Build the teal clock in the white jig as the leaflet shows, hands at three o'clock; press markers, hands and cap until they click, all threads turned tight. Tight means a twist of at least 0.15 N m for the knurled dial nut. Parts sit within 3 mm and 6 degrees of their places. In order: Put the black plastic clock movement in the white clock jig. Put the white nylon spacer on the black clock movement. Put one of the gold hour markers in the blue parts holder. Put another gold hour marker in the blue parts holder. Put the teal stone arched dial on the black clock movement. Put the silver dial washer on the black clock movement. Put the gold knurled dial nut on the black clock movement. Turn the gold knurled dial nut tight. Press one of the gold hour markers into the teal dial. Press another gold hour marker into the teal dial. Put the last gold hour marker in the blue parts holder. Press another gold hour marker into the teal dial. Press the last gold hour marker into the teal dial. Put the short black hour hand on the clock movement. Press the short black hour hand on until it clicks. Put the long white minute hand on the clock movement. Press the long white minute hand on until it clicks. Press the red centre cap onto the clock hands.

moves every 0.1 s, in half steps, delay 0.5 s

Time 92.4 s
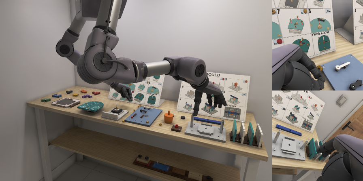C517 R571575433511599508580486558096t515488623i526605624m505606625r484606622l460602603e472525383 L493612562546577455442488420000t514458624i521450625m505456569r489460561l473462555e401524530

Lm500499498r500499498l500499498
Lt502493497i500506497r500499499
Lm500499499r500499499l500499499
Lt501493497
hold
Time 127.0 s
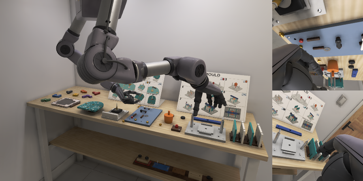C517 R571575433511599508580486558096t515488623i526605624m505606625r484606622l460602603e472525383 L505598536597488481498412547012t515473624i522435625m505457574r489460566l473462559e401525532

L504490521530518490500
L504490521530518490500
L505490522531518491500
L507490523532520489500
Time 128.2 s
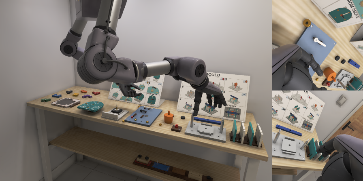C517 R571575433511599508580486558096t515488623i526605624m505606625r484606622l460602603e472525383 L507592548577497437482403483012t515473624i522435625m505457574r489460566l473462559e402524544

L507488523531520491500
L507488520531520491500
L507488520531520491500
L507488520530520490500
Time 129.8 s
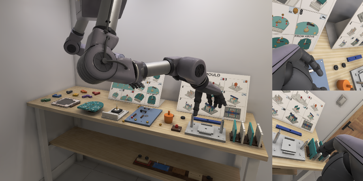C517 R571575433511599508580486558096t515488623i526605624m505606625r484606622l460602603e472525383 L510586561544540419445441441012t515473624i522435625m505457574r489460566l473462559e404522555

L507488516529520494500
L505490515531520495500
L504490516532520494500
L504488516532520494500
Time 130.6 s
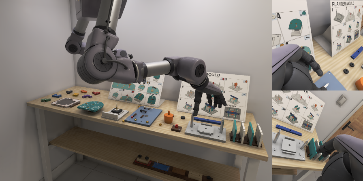C517 R571575433511599508580486558096t515488623i526605624m505606625r484606622l460602603e472525383 L512582569526572435422476442012t515473624i522435625m505457574r489460566l473462559e405522558

L505488515533520496500
L505490515533520496500
L503490514530520497500
L503490514532520498500
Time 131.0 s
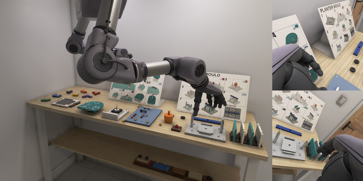C517 R571575433511599508580486558096t515488623i526605624m505606625r484606622l460602603e472525383 L513580573519584450413491452012t515473624i522435625m505457574r489460566l473462559e406522559

L505490515532520498500
L504490512532520498500
L503490514531518500500
L502492513529516499500
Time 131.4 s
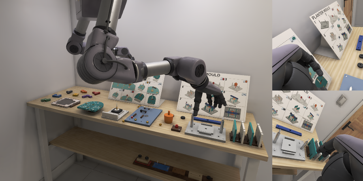C517 R571575433511599508580486558096t515488623i526605624m505606625r484606622l460602603e472525383 L513577577515595471406505467012t515473624i522435625m505457574r489460566l473462559e406523558

L504494509522514499500
L501496505514510499500
L502498504507504500500
hold
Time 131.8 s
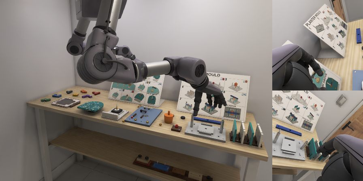C517 R571575433511599508580486558096t515488623i526605624m505606625r484606622l460602603e472525383 L514576581513599490402511481012t515473624i522435625m505457574r489460566l473462559e407524556

hold
hold
hold
Rr501492501l500498501
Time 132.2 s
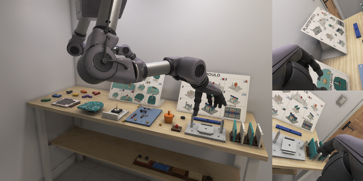C517 R571575433511599508580486558096t515488623i526605624m505606625r484606622l460602603e472525383 L515575583514599501401514490012t515473624i522435625m505457574r489460566l473462559e408525554

Rr503462496l504480506
Rr505437470l511449497
Rr504446450l512439470
Rr502472453l508459452
Rr500495472l502485462
Rr500500491l500499484
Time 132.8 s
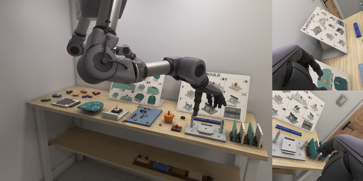C517 R571575433511599508580486558096t515488623i526605624m505606625r485594623l461597606e472525383 L515575583514599501401514490012t515473624i522435625m505457574r489460566l473462559e408525554

Rr500501496l500500495
Rr500500498l500501497 B500500502
B499500507
B499500515
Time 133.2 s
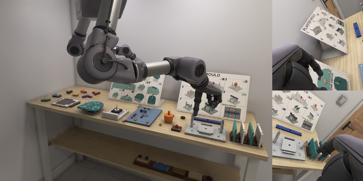C517 R571575433511599508580486558096t515488623i526605624m505606625r489539571l473537565e472525383 L515575583514599501401514490012t515473624i522435625m505457574r489460566l473462559e408525554

B498500524
B497499532
B496499538
B496499545
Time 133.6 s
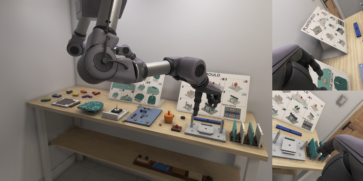C517 R572575434511599508580486559096t515488623i526605624m505606625r489540566l473538560e473525383 L514575583514599501402514489012t515473624i522435625m505457574r489460566l473462559e407525554

B496500553
B495499559
B494499565
B494499568
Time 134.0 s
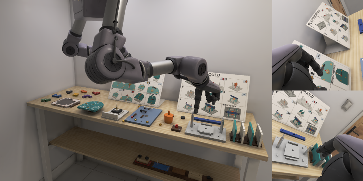C517 R574575443511599509574486566096t515488623i526605624m505606625r489540566l473538560e480525384 L503575587514599502403514480012t515473624i522435625m505457574r489460566l473462559e399525548

B494499573
L500500500502500501500 B493499578
B493499580
B493498583
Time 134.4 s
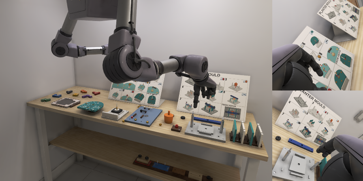C517 R576575463509599511562486578096t515488623i526605624m505606625r489540566l473538560e494525388 L481575592513599504408514464012t515473624i522435625m505457574r489460566l473462559e386525536

B493498583
B493499582
B493499584
B493499581
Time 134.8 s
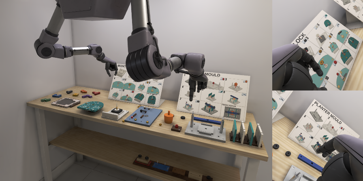C517 R573575488506599512542486590096t515488623i526605624m505606625r489540566l473538560e510525397 L451575592511599507419514444012t515473624i522435625m505457574r489460566l473462559e372525516

B493498580
B493498576
B493499575
B494499570
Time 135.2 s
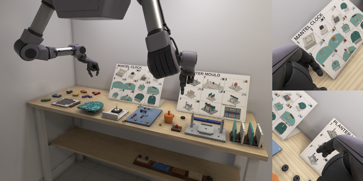C517 R564575515503599514519486597096t515488623i526605624m505606625r489540566l473538560e526525411 L420575585509599510435514425012t515473624i522435625m505457574r489460566l473462559e362525491

B495499566
B495499558
B495499552
B496500546
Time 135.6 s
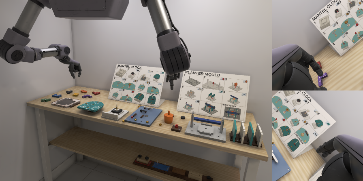C517 R550575536500599514496486599096t515488623i526605624m505606625r489540566l473538560e537525426 L394575571507599512454514412012t515473624i522435625m505457574r489460566l473462559e359525466

B497500541
B497500532
B498499525
B498499516
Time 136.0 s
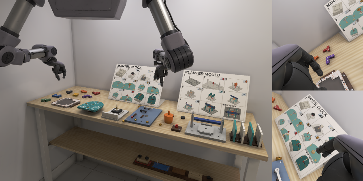C517 R535575550497599514478486597096t515488623i526605624m505606625r489540566l473538560e542525440 L375575557504599513471514405012t515473624i522435625m505457574r489460566l473462559e360525447

B499500508
hold
hold
hold
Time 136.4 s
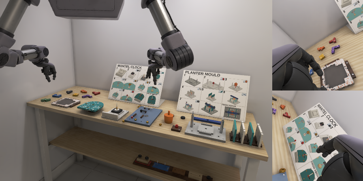C517 R526575557496599513468486594096t515488623i526605624m505606625r489540566l473538560e545525448 L366575547503599513481514403012t515473624i522435625m505457574r489460566l473462559e362525437

hold
hold
R494506494500496500500t500502501i500498501m500498500
R489512487500494500500t500505501i499495501m500494500
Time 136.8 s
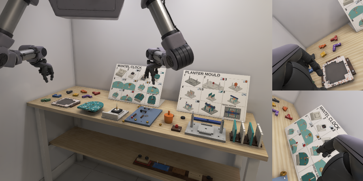C517 R525575558495599513467486593096t515488623i526605624m505606625r489540566l473538560e545525449 L365575546503599513482514403012t515473624i522435625m505457574r489460566l473462559e363525435

R484520481500492500500t500508501i499492501m500491500
R479524476500488500500t500510501i499490500m500490500
R475530471498484499500t500511500i499490500m500489500
R473534467498482499500t500511500i499490500m500489500
R469538463500482500500t500511500i499490500m500489500
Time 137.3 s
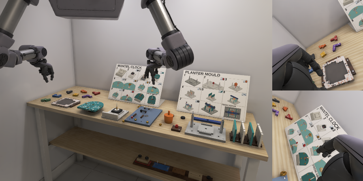C517 R524576557495599513465486593096t515489623i526604625m505605625r489540566l473538560e544525448 L365575546503599513482514403012t515473624i522435625m505457574r489460566l473462559e363525435

R468538460500480500500t500511500i499489500m500489500
R467538462497480501500t500511500i499489500m500489500
R466540463497480501500t500511500i499489500m500489500
R467540462500480500500t500510500i499489500m500489500
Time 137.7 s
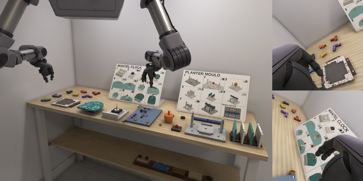C517 R519581552495599512456487589076t515501624i525592626m505592625r489540566l473538560e539526445 L365575546503599513482514403012t515473624i522435625m505457574r489460566l473462559e363525435

R468540460500480500500t500509500i499494500m500490500
R468540460497480501500t500508500i499494500m500495500
R467538462497478501500t500503500m500497500
R467538462500480500500t500500499i500498500
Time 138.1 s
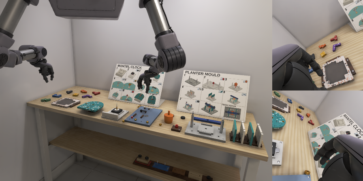C517 R512590543493599511444487582049t515514624i523578626m505579625r489540566l473538560e533526441 L365575546503599513482514403012t515473624i522435625m505457574r489460566l473462559e363525435

R467540462500480500500t500505499i500496499m500496499r500500499l500500499
R467538462498480499500t500501500i500499500m500499500r500501500
R469538463498480499500t500502500i500498500m500499500
R465540461497480501500t500499500i500501500m500501500
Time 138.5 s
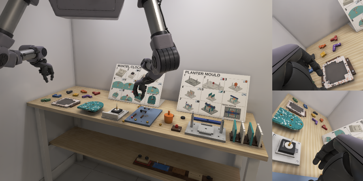C517 R505598535492599509432488572029t515525625i522569626m505568625r489540566l473538560e527527438 L365575546503599513482514403012t515473624i522435625m505457574r489460566l473462559e363525435

R466538463499480502500m500501500l500500501
R468536464500480500500r500499500
R473534467498482499500
R476530469498484499500
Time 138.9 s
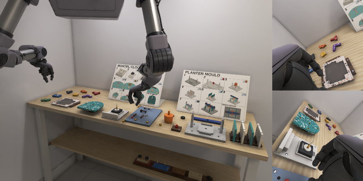C517 R498607526492599508421489561024t515527624i522566625m505566625r489540566l473538559e520528437 L365575546503599513482514403012t515473624i522435625m505457574r489460566l473462559e363525435

R479524476500488500500
R484518481500490500500
R489514487
R495508492498496499500
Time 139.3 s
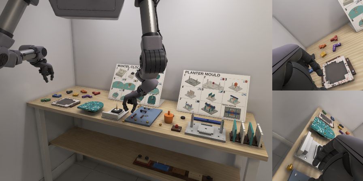C517 R491615518491599506413489549025t515527624i522567625m505567625r489540566l473538560e514529437 L365575546503599513482514403012t515473624i522435625m505457574r489460566l473462559e363525435

hold
hold
R493508496499502502500
R486518492
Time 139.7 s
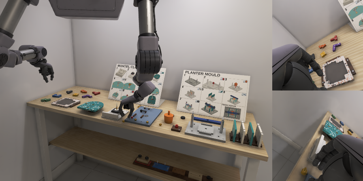C517 R487620513490599505409489541025t515527624i522567625m505567625r489540566l473538560e511529438 L365575546503599513482514403012t515473624i522435625m505457574r489460566l473462559e363525435

R488520493
R493516496
R497516498
R496514500m500504501
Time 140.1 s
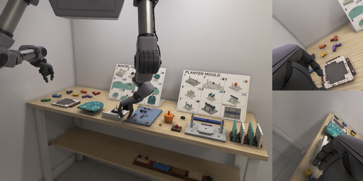C517 R486621513491599504409490540025t515527624i522567625m505567625r489540566l473538560e510529438 L365575546503599513482514403012t515473624i522435625m505457574r489460566l473462559e363525435

R495510501i500499500m500502501
Rt500503500i500496500m500498501
Rm500498501
Rt500503500i500496500m500497501
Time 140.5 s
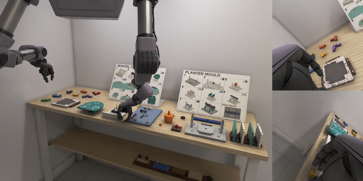C517 R485625511490599504409489541023t515527624i522567625m505563624r489540566l473538560e510530439 L366575546503599513482514403012t515473624i522435625m505457574r489460566l473462559e363525435

R497504501t500503501i500495500m500497501
Rt500503501m500497501
Rt500504500i500495500m500496500
Rt499506500i500495500m500495500
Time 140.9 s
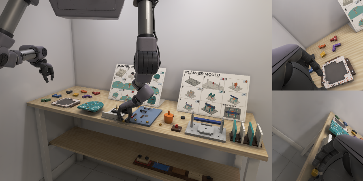C517 R485626511489599504409488541020t515528624i522564625m505560624r489540566l473538560e510530439 L365575546503599513482514403012t515473624i522435625m505457574r489460566l473462559e363525435

Rt499506500i500495500m500495500
Rt500501500i499494500m500499500
Rt500504499i500497500m500498499
Rt500508498i500498499m500496498r500500499l500500499
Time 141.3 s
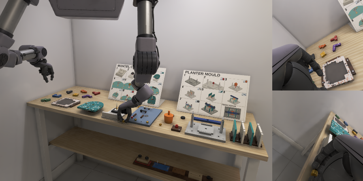C517 R484626511490599504409489541012t516531625i522559625m505556625r489540566l473538560e509530439 L365575546503599513482514403012t515473624i522435625m505457574r489460566l473462559e363525435

Rt501511497i500498498r500500497l500500497
hold
Rt501511497i500496499m500495498r500500497
Rr500500497l500500498
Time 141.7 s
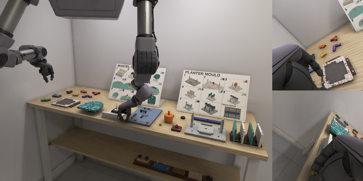C517 R484626511490599504409490541007t515532625i521555626m505554626r489540566l473538560e509530439 L365575546503599513482514403012t515473624i522435625m505457574r489460566l473462559e363525435

hold
R500502500r500500497l500500498
R500492500
R500480500r500501498l500500498
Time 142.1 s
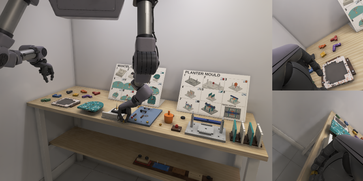C517 R484626511490599504409490541006t515534625i521555625m505553626r489540563l473538557e509530440 L365575546503599513482514403012t515473624i522435625m505457574r489460566l473462559e363525435

R500462500
R500444500
R500428500t500509498i500495498m500494497r500501499l500501499
R500420500
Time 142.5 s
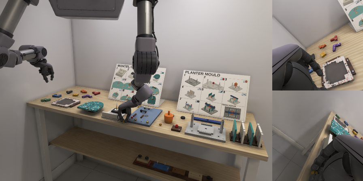C517 R484626511490599504409490541006t515534625i521555626m505553626r489540560l473538555e509530439 L365575546503599513482514403012t515473624i522435625m505457574r489460566l473462559e363525435

R500432500
R500450500
R499474502
R500492500
